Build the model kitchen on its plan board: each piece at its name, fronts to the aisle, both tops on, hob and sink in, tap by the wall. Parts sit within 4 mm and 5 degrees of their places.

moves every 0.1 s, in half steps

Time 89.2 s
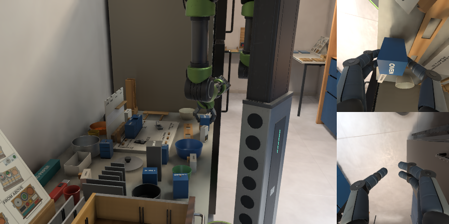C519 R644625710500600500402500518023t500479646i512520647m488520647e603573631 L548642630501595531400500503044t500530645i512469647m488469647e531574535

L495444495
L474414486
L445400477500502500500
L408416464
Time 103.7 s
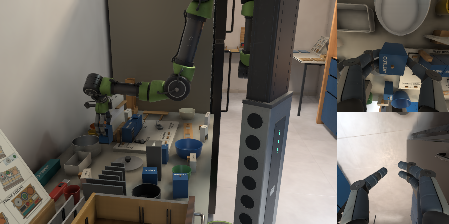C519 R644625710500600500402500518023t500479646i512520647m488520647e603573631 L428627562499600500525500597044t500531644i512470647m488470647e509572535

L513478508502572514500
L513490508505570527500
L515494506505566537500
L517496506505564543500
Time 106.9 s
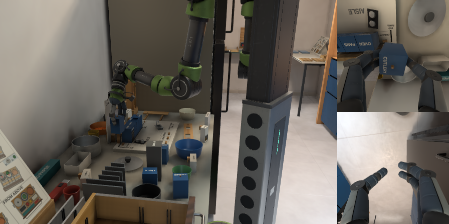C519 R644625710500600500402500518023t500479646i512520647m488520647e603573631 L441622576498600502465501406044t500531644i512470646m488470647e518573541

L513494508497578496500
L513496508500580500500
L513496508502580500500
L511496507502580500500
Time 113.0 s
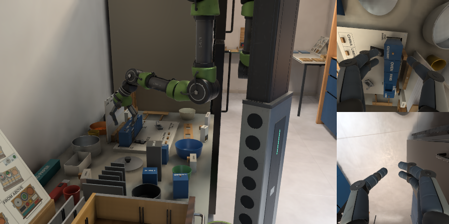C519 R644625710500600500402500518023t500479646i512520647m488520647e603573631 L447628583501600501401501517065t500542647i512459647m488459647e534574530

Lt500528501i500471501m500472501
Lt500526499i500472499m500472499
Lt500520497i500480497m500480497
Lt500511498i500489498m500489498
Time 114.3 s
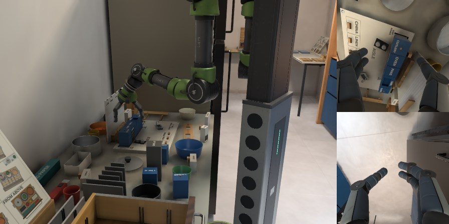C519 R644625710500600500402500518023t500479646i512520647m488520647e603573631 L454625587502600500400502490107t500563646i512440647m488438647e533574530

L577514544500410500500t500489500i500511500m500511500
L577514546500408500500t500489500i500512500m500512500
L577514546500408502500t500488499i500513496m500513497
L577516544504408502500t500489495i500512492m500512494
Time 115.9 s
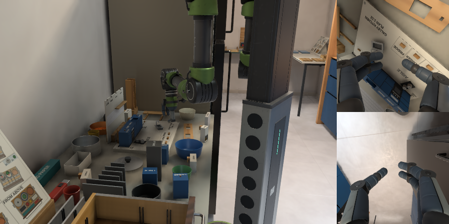C519 R644625710500600500402500518023t500479646i512520647m488520647e603573631 L500635616485591538537541417043t500530633i512470634m488470634e532574528

L573514546494420453500
L571514545484420456500
L568512547473422460500
L567510545464424465500
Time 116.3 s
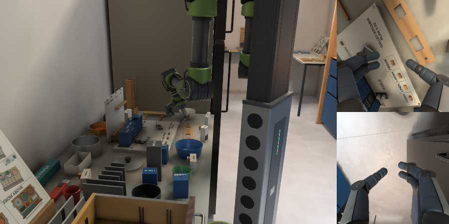C519 R644625710500600500402500518023t500479646i512520647m488520647e603573631 L511638623493596527577523441053t500536633i512466634m488466634e529574536

L565510545459424473500
L565514543458424480500
L564530539467426488500
L558548532479432491500
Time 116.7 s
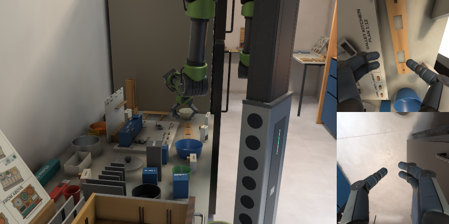C519 R644625711500600500402500518023t500479646i512520647m488520647e603573631 L522640630498600504597503475053t500536633i512466634m488466634e526573549

L542556520491452495500
L523554509498472498500
L510540501
L504528499
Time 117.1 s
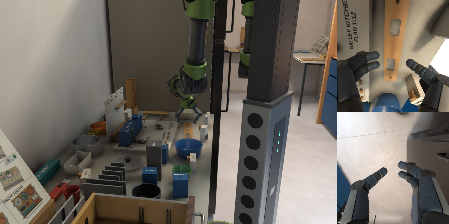C519 R644625710500600500402500518023t500479646i512520647m488520647e603573631 L527649633500600500600500495053t500536633i512466634m488466634e526572551

hold
hold
hold
hold
hold
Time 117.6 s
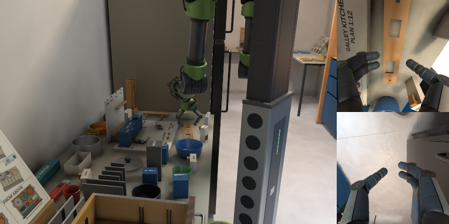C519 R644625710500600500402500518023t500479646i512520647m488520647e603573631 L527651633500600500600500496053t500536633i512466634m488466634e526572551

L498520498
L498542498
L498556498
L498554498500500500500
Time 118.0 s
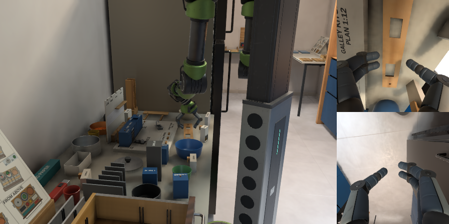C519 R644625710500600500402500518023t500479646i512520647m488520647e603573631 L527656633500600500600500496053t500536633i512466634m488466634e526572553

L498544498
L500530498
L500518498
hold
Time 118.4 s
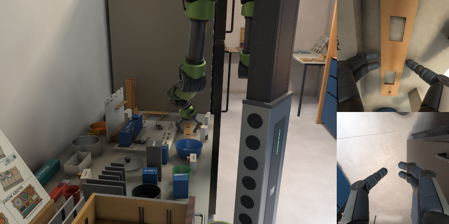C519 R644625710500600500402500518023t500479646i512520647m488520647e603573631 L527661633500600500600500496053t500535633i512466634m488466634e525571556

hold
hold
hold
hold
Lt500496497i500504497m500504497
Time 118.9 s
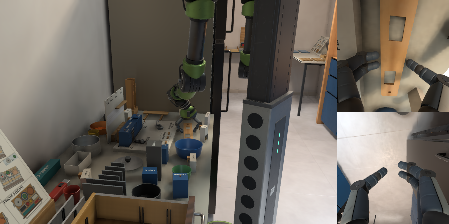C519 R644625710500600500402500518023t500479646i512520647m488520647e603573631 L527661633500600500600500496053t500535632i512466634m488466634e525571556

Lt500495497i500505497m500505497
hold
Lt500496499i500504499m500504499
Lt500499500i500501500m500502500
Lt500498499i500502499m500502499
Lt500496499i500503499m500503499
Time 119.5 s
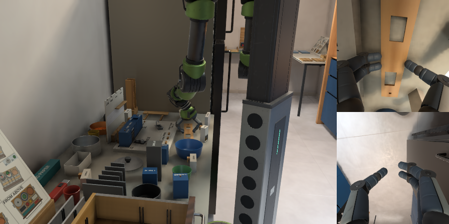C519 R644625710500600500402500518023t500479646i512520647m488520647e603573631 L527662633500600500600500496044t500532629i512470631m488470631e525571556

hold
Lt500496499
L500498498i500503499m500503499
L500494498
L500492498t500497499i500503499
L501488496t500497500m500503500
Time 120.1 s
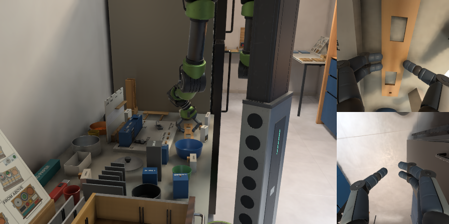C519 R644625710500600500402500518023t500479646i512520647m488520647e603573631 L527662633500600500600500496039t500528628i512473630m488473630e525571556

L500484498i500503500
L501480496
L500476498t500497499m500503499
L500476498
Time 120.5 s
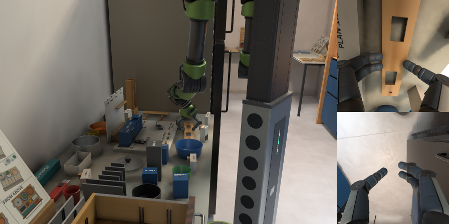C519 R644625710500600500402500518023t500479646i512520647m488520647e603573631 L527659633500600500600500496038t500528629i512473631m488473631e525571555

L500480498t500496499
L500486498
L500492498
hold
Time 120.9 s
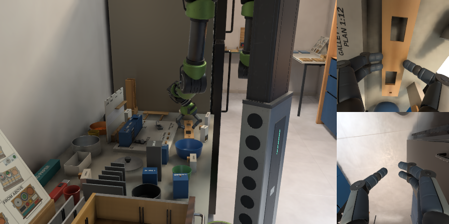C519 R644625710500600500402500518023t500479646i512520647m488520647e603573631 L527656633500600500600500496038t500528629i512473631m488473631e526572554

hold
hold
L501472496
L499444496500504500500
L487412492500516500500
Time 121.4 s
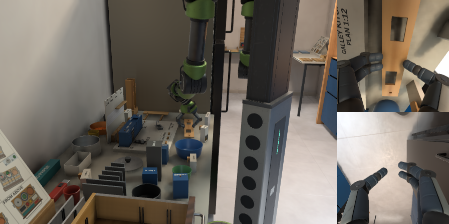C519 R644625710500600500402500518023t500479646i512520647m488520647e603573631 L527653633500600500600500495038t500528629i512473631m488473631e526572552

L473398490502534500500
L460414485510550503500
L452444482517560506500
L449470477527564510500
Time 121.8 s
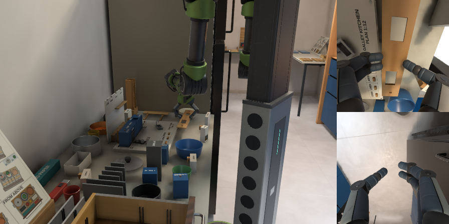C519 R644625710500600500402500518023t500479646i512520647m488520647e603573631 L522640631499600505596502473038t500528629i512473631m488473631e526572550

L450482477534564515500
L450486477536564519500
L449488475533564524500
L447488477528566530500
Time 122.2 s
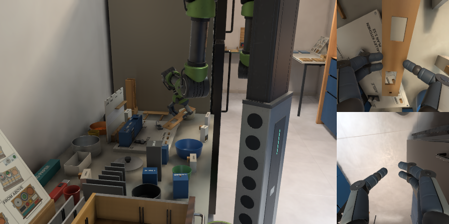C519 R644625710500600500402500518023t500479646i512520647m488520647e603573631 L513637629495597524581518444038t500528629i512473631m488473631e527574542

L445488477522568533500
L444486479513570536500
L442486478507570537500
L440486478499570538500
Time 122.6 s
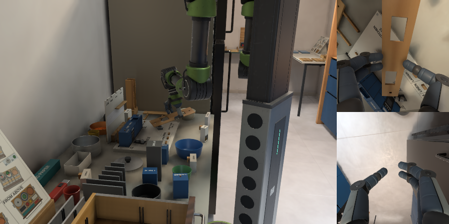C519 R644625710500600500402500518023t500479646i512520647m488520647e603573631 L504635626489592537549537421038t500528629i512473631m488473631e528574537

L440486478493568537500
L440486478487568537500
L440486478483568536500
L440486478478570531500
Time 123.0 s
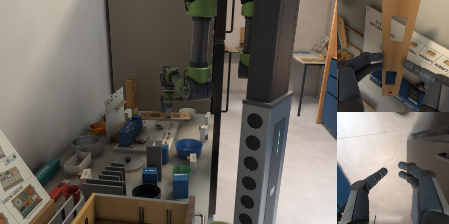C519 R644625710500600500402500518023t500479646i512520647m488520647e603573631 L494633623485592537509539408038t500528629i512473631m488473631e529574536

L442484480472570529500
L442484480467568522500
L444486483464568515500
L444486485459566507500
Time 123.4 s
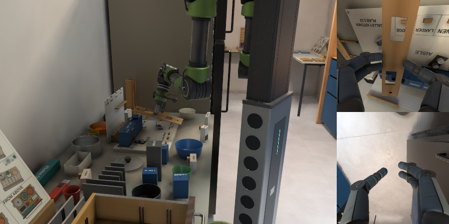C519 R644625710500600500402500518023t500479646i512520647m488520647e603573631 L485631620486595528469523408038t500528629i512473631m488473631e527574539

L445486485456564500500
L445486485457564492500
L448486483459564489500
L444486481467566490500
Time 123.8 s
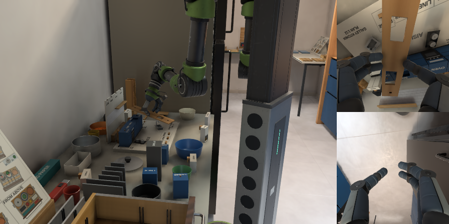C519 R644625710500600500402500518023t500479646i512520647m488520647e603573631 L477629618495599509438504421038t500528629i512473631m488473631e524573547

L442486480479570493500
L440486478488574498500
L438486478494578499500
L439486476498578502500
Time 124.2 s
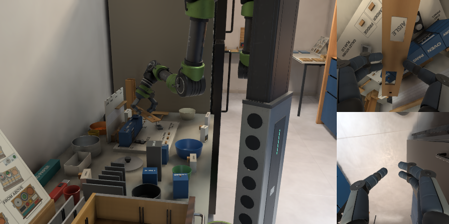C519 R644625710500600500402500518023t500479646i512520647m488520647e603573631 L467627615500600500413500451038t500528629i512473631m488473631e523573547

L439486476500578502500
L438484478500578502500
L440490480500576502500
L446512481500566502500
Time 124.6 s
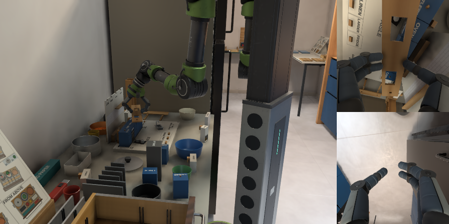C519 R644625710500600500402500518023t500479646i512520647m488520647e603573631 L458626612500600500400500492038t500528629i512473631m488473631e524573542

L458536484500554502500
L473552488500534502500
L487554492
L495540495
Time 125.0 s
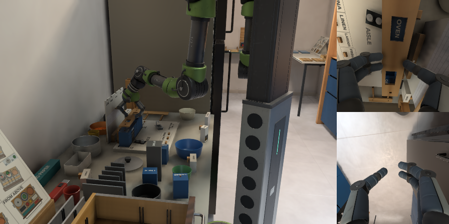C519 R644625710500600500402500518023t500479646i512520647m488520647e603573631 L452632610499600499401499515038t500528629i512473631m488473631e524574540

L501524496
L500510498
hold
hold
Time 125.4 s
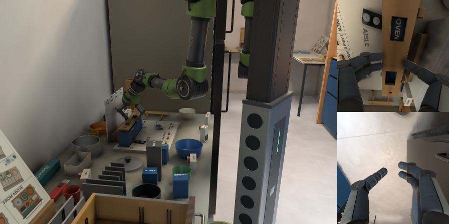C519 R644625710500600500402500518023t500479646i512520647m488520647e603573631 L452635610499600499401499516038t500528629i512473631m488473631e524574540

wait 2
L500502498502502502500
hold
L502504498
L500504498
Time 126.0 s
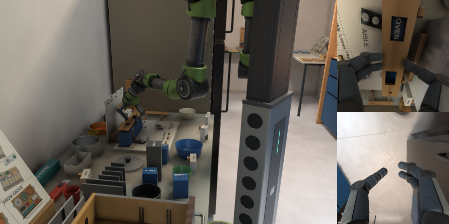C519 R644625710500600500402500518023t500479646i512520647m488520647e603573631 L452636610498600500401498516038t500528629i512473631m488473631e524574540

L501506496
L501508496
L500510498
L500512498
